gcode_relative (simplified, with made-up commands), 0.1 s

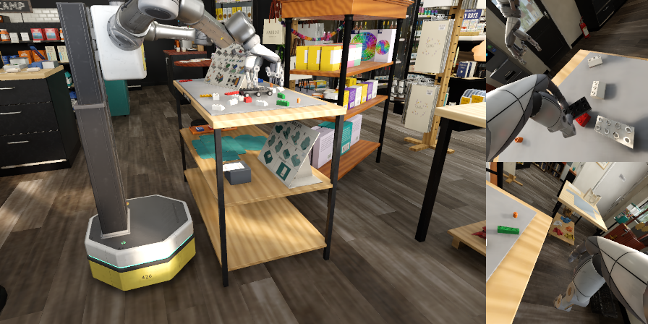R 559 -429 992, 0 1 -100, 97 -26 0, 55, tips 11 2 134, 16 100 136, 7 47 80, -11 44 71. L 599 -102 924, 0 0 -100, 29 96 0, 5, tips 17 -36 122, 18 -66 124, 7 -48 69, -11 -46 62. Base. Camera 85 -1538 1167, 29 88 -38, 95 -32 -2

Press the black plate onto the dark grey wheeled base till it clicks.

T2 G91 G1 X9.1 Y23.8 Z0.3 A-0.1 B0.2 C2.4 S0.0
T2 M100 (middle) 0.0 -1.0 -1.3
